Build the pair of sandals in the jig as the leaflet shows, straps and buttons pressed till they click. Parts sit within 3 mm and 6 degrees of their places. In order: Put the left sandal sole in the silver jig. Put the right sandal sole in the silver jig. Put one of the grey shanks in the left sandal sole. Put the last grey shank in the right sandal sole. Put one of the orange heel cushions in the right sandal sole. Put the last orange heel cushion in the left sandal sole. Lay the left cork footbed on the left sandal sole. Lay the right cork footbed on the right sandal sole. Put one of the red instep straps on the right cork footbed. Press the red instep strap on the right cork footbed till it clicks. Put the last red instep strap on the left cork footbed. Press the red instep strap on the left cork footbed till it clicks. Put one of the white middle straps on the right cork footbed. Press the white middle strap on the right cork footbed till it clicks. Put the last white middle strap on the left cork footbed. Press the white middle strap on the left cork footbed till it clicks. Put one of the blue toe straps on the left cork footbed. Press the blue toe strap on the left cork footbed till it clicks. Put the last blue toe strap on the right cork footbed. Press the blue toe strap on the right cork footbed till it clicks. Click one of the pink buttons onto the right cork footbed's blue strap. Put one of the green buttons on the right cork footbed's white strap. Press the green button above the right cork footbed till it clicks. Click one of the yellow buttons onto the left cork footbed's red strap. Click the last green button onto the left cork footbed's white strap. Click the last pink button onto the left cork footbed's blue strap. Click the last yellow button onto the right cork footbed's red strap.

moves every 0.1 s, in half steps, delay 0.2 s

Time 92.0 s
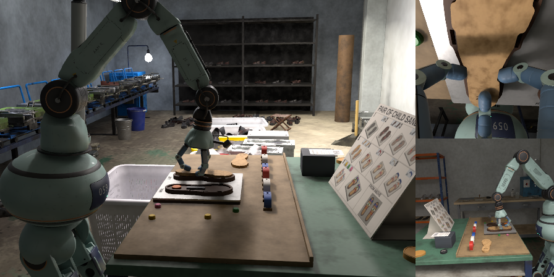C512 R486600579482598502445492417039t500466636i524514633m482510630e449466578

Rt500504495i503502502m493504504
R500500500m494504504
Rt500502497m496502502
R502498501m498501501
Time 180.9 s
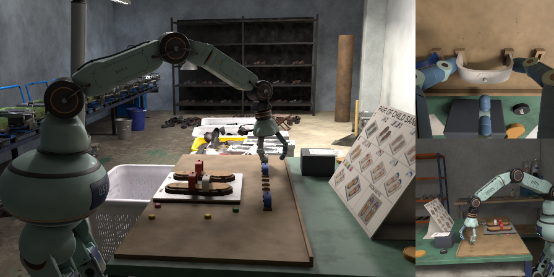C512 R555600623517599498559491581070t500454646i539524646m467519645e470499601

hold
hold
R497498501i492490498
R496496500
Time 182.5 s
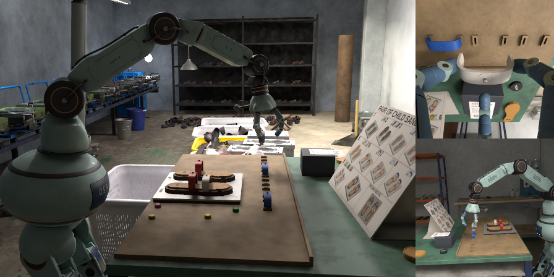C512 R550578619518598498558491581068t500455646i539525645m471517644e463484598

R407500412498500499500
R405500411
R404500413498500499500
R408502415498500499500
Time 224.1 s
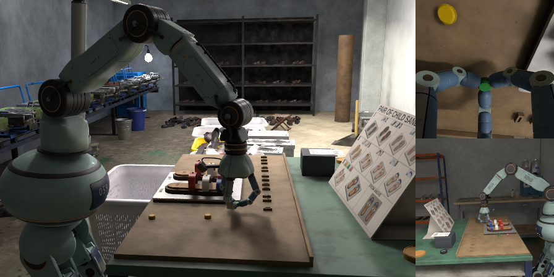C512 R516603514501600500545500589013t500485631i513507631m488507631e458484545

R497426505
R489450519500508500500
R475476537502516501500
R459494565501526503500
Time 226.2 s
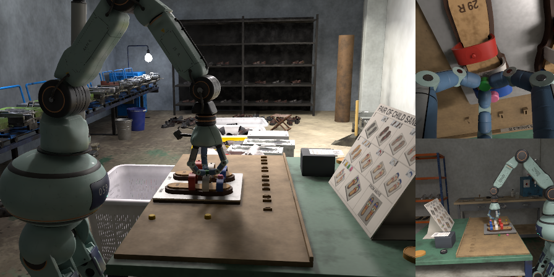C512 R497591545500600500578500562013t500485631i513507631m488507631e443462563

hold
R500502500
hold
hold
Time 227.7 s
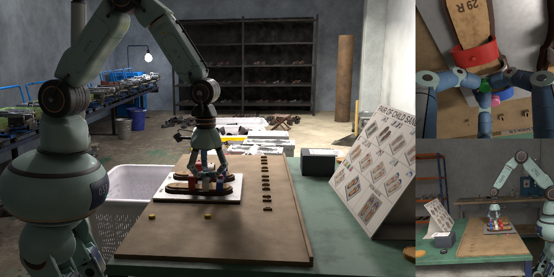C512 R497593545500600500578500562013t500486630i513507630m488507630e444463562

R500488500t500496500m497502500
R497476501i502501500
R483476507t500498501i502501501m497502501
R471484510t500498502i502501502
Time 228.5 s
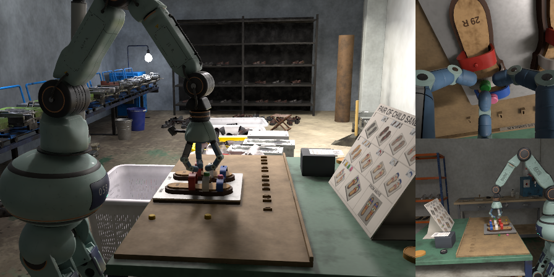C512 R492588547501600500578500562024t500479632i517510632m482510631e439459564

R500512500
R500512500
hold
Rt500500501m498501503
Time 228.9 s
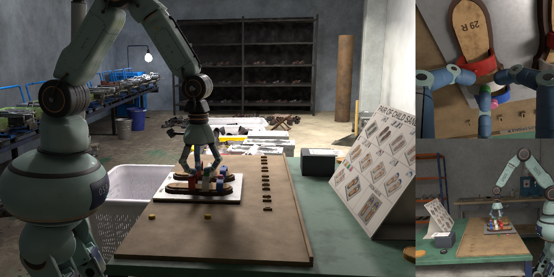C512 R492590547501600500578500562026t500478632i519511632m482510631e439459564

Rm498502504
Rm497502504
R497506501i499500500m498502503
R497492501m498501503
R499478497m498501504
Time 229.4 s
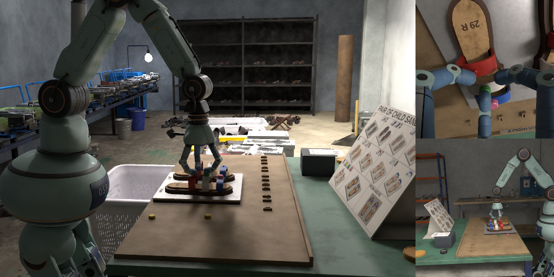C512 R492590547501600500578500562026t500479632i519511633m482510631e439459564

R503472479m500500502
R507478459500498500500m501500499
R509490427500494500500
R514498398500494500500
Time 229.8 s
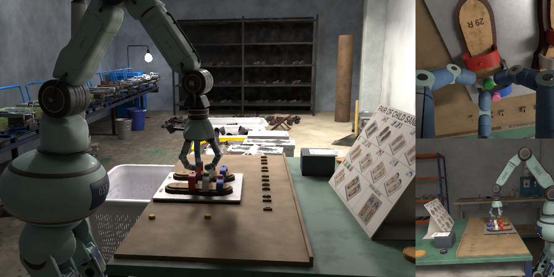C512 R492586544500600500578500562028t500478633i518511632m480511634e437458564

R519500380500494500500
R518500377499492502500
R515500387497492501500
R512504408498494499500
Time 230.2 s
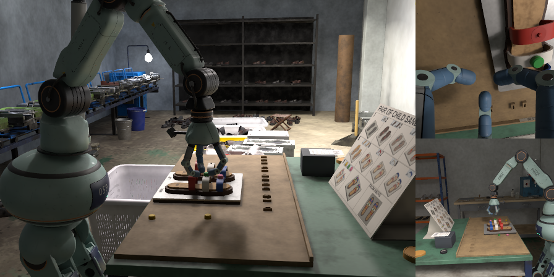C512 R495585522500600501575499566027t500478633i518511632m481511633e439461555

R508518442
R506536470
R502558487
R502570496
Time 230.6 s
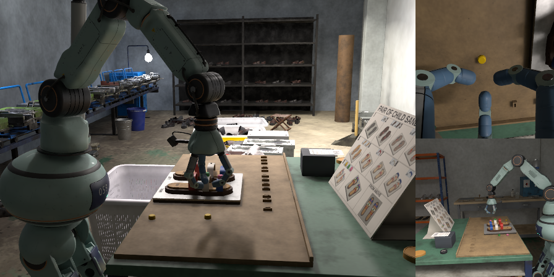C512 R497588504500600501573499569027t500478633i518511632m481511633e443468544

R500558500
R499538502
R499518502
R500506500
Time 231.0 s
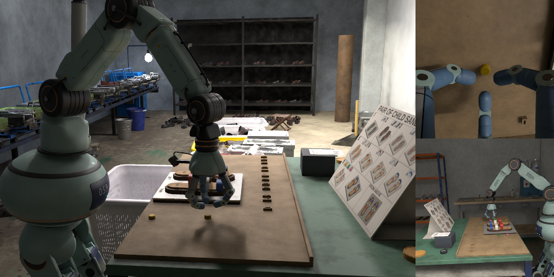C512 R497600503500600500573500569027t500478633i518511632m481511633e448475540

hold
hold
R500512500
R499524502
R500528500
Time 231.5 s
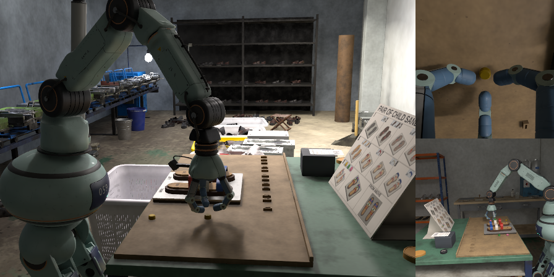C512 R497602503500600500573500569027t500478633i518511632m481511633e449476540

R500526500
R500516500
hold
hold
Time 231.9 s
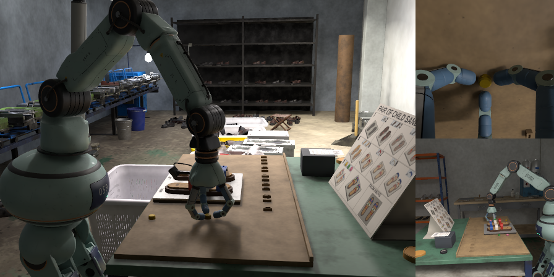C512 R497607504500600500573500569027t500478633i518511632m481511633e451479539

R500502500t500506500i495497500m505497500
Rt500501499i499499499m501499499
Rt500503499i496497498m504497498
R502502501t500504497i494496496m506496496
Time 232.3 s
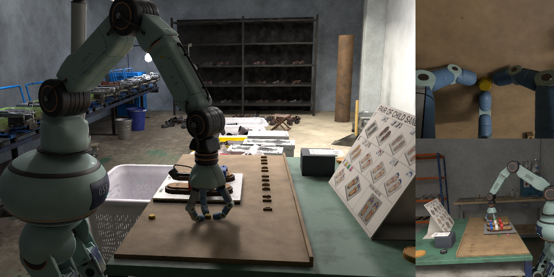C512 R497608504500600500573500569022t500481633i516510633m483510633e451480538

Rt500505497i493496496m507496496
Rt500504498
Rt500503499i496498498m504498498
hold
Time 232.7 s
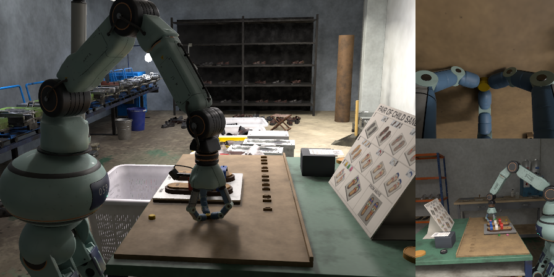C512 R497608504500600500573500569014t500484630i512507630m487507630e451480538

R500498500t500503499
R500484500i497498499
R498464499
R498440499
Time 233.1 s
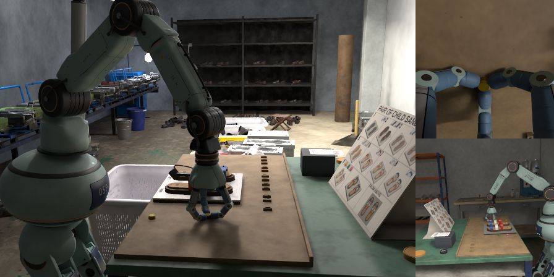C512 R497608504500600500573500569013t500484631i512507630m487507630e451480538

R500420500i496497498
R499418502
R498428508
R498454526501498503500
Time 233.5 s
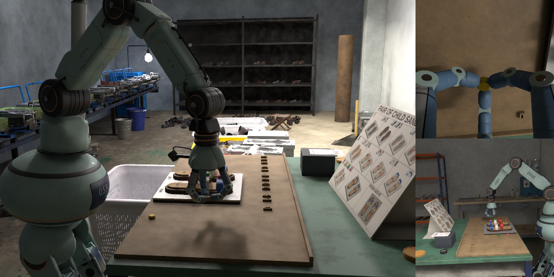C512 R497594504501600500573500569013t500484631i512507631m487507630e446473542

R495480551499496502500
R493494583500494500500
R489498608502492501500
R489500619502492501500
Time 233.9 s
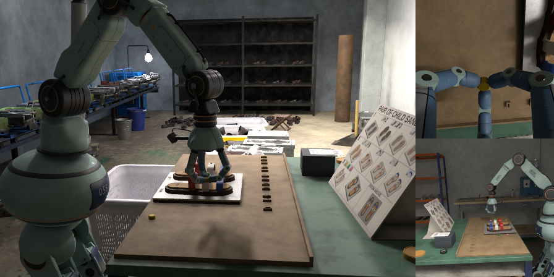C512 R496585512500600499571500570013t500484631i512507631m487507630e442466547

R489500624500492500500
R488500625500492500500
R488500625502492501500
R488500625502490501500
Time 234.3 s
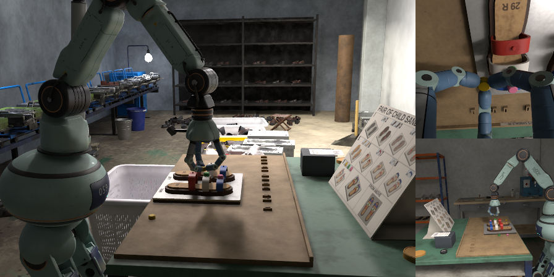C512 R494585538500600499567501574013t500484631i512507631m487507630e439460559

R488500625503490499500
R488502616503492499500
R489504604502494501500
R494510575502496501500
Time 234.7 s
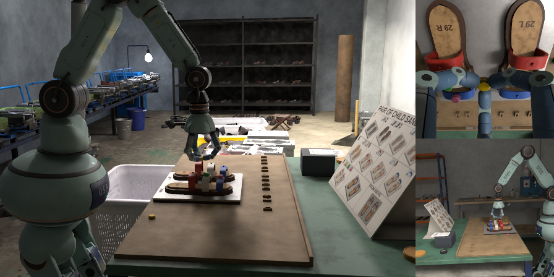C512 R492585565501600499562500579013t500484631i512507631m487507630e436456571

R498516546
R498512521502498501500
R499506506
hold
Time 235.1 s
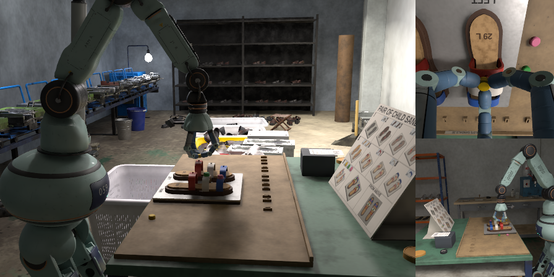C512 R490588580500600499560501580013t500484631i512507631m487507630e436456578

R501500498503500499500
hold
R500500500i496497497m503498499
hold
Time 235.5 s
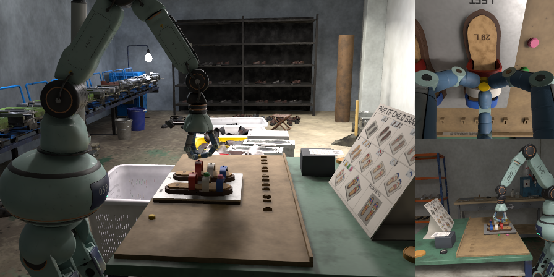C512 R490588580500600500559500581013t500484631i512507631m487507630e437456578

R500504500
R500508500
R500508500
R500506500
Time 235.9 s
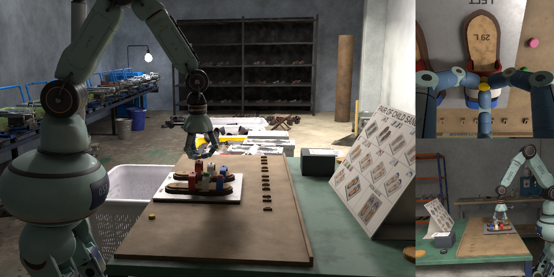C512 R490588580500600500559500581013t500484631i512507630m487507631e437456578

R500504500
R500504500
hold
hold
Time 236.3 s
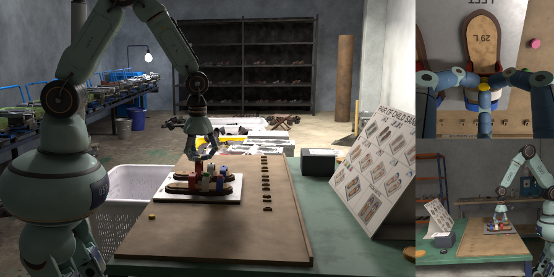C512 R490590580500600500559500581013t500484631i512507630m487507631e438457578

R500500500
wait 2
R500504500
R500508500
R500512500
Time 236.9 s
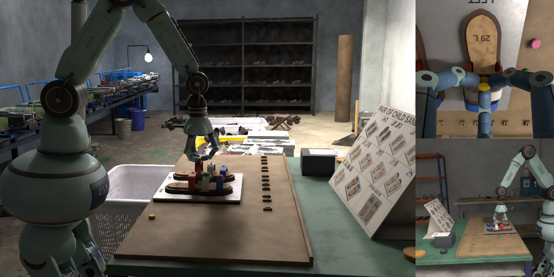C512 R490590580500600500559500581013t500484631i512507630m487507631e438457578

R500512500
R500510500
hold
hold
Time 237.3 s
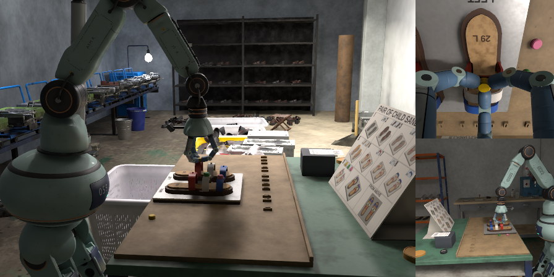C512 R491591580500600500559500581013t500485630i512507630m487507630e439458578

R500506500t500501500i498499499m502499499
R500504500t500500501i499500500m501500500
R500502500t500498500i502501500m498501500
R500498500
R500484500
R501468503
R504462511497508501500t500499501i502501501m499501501
R510466525493518501500i503501502m498501502
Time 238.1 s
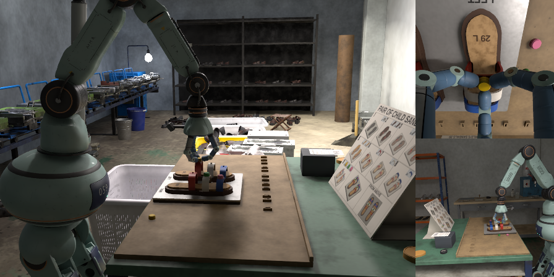C512 R491590580500600500559500581017t500483630i513508630m486508630e438457578

R523480553487538498500t500498502i503502502
R532494576483554498500
R534502581481556497500m499501501
R530508570482550496500t500499501
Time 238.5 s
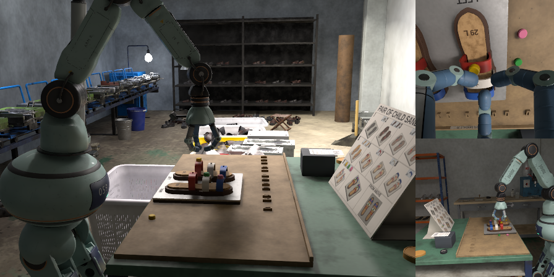C512 R493583586500600495571503571020t500482631i516509631m484509632e435455582

R518526545490532497500i501500501
R507546521496516498500
R504564506m499500500
R500570500
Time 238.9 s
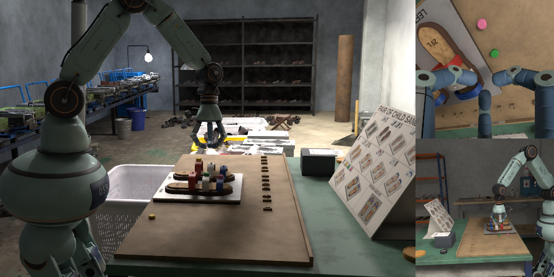C512 R499585600498598483590509542023t500480633i517510632m483510632e442461591

R500558500
R500538500
R498518499
R498506499
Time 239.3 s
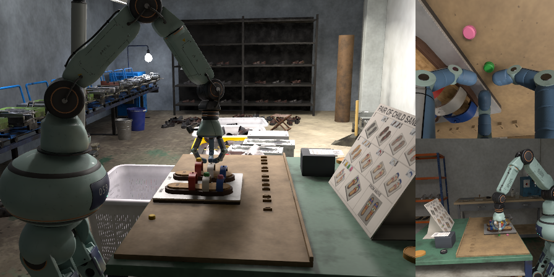C512 R500599601498598483591509539024t500480633i517510633m483510632e450468594

hold
hold
R502512501
R503524504
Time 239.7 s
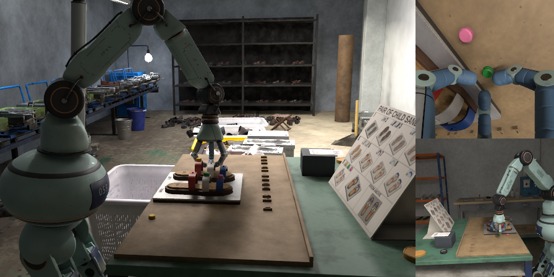C512 R499601601498598483591509539024t500480633i517510633m483510633e451470595

R503530504
R502528501
R500516500
hold
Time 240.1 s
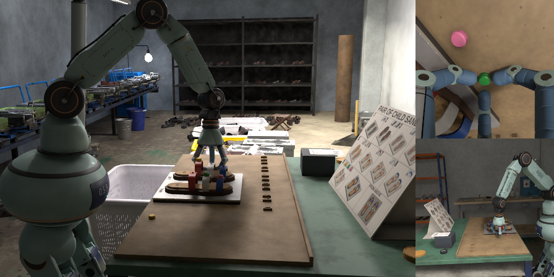C512 R500606601498598483591509540024t500480633i517510633m483510633e453472596

hold
hold
Rt500505500i496498501m504498500
R501500498
R500502496t500505500i496498500m504498500
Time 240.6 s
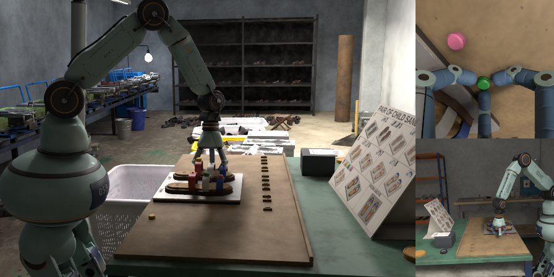C512 R500607601498599483591509539023t500480633i517510632m483510632e454473596

Rt500504500i495497500m504498500
Rt500504500m504498500
Rt500500499i498499499m502499499
Rt500502497i496497496m504497496
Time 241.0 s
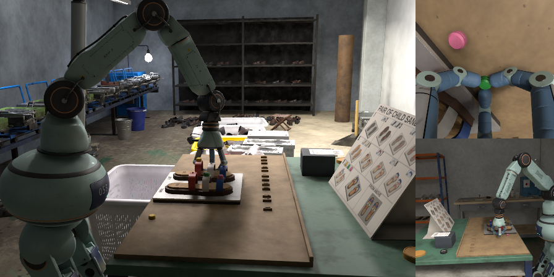C512 R500607601498599483591509540013t500486633i512507633m487508633e455473596

hold
Rt500502498i496498497
Rm503498498
R500498500t500502499
R500494500
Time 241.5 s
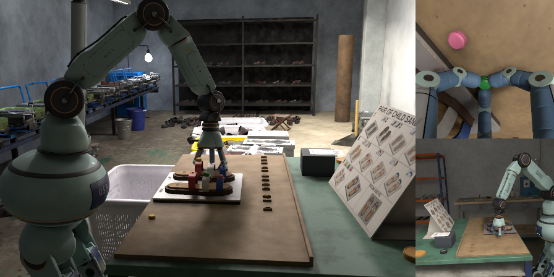C512 R500608601498598483591509539013t500485632i512507632m487507632e455473596

R500490500
R500482500
R500478500
R500484500
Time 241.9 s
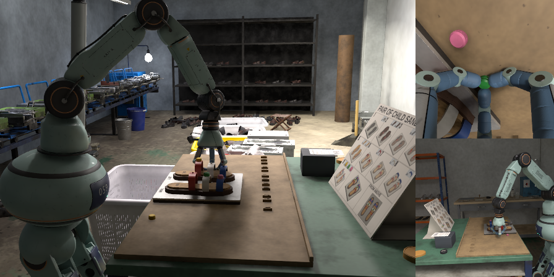C512 R500606601498599483591509540013t500486632i512507632m487507632e454473595

hold
hold
hold
R500484500
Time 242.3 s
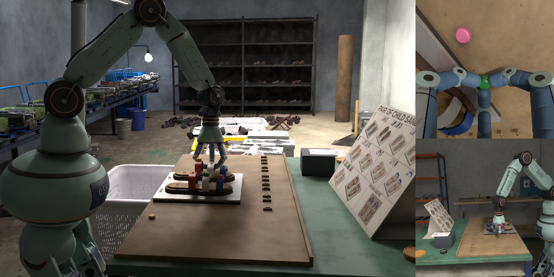C512 R500603601498599483591509540013t500486632i512507632m487507632e452471595

R500466500
R498442499
R498426499
R500426496500498500500
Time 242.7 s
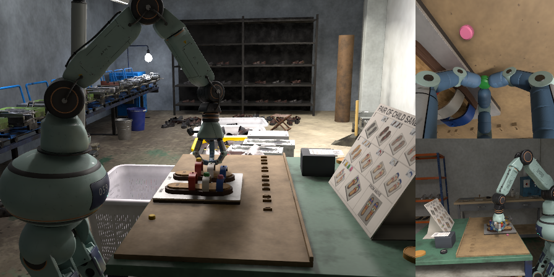C512 R500598601498599483591509540013t500486632i512507632m487507632e450469594

R501440489500494500500
R501464465500478500500
R500488440499460502500i497497497
R501498420499448502500
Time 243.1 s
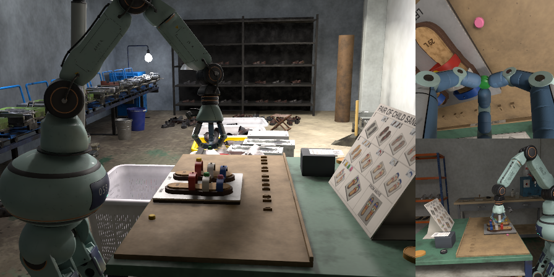C512 R500584599500599483590508544013t500486632i512507632m487507632e442461591

R502502414500442500500
R503510430498454499500i496498497
R501520456498470499500
R500528482497486501500
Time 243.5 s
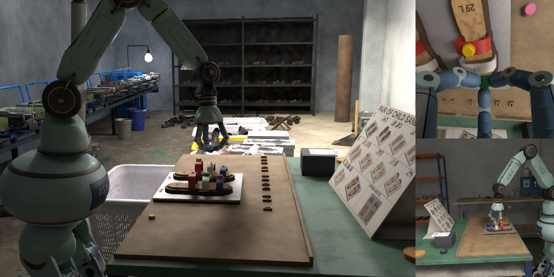C512 R500583582505599484567508574012t500485632i512507632m487507632e438458584

R500528496i496497497m504498498
R500516500
R500504500
Ri496498497
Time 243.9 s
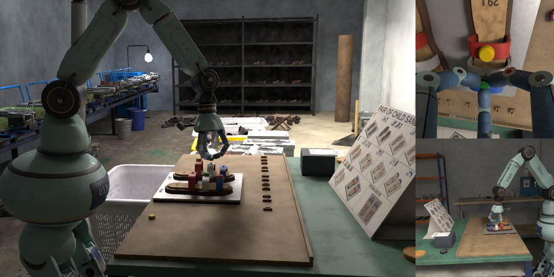C512 R500589578506598484560509580012t500485632i512507632m487507632e441459582

hold
R500502500
R502504501
R502508501
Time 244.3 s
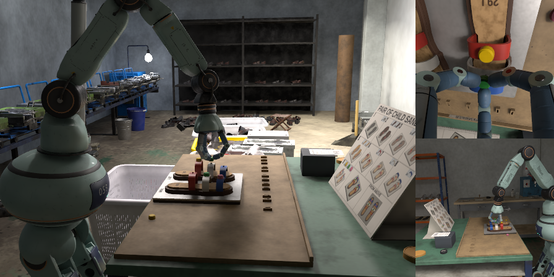C512 R500589578506598484560509580012t500485632i512507632m487507632e441460582

R502508501
R500506500
R500504500
R500504500
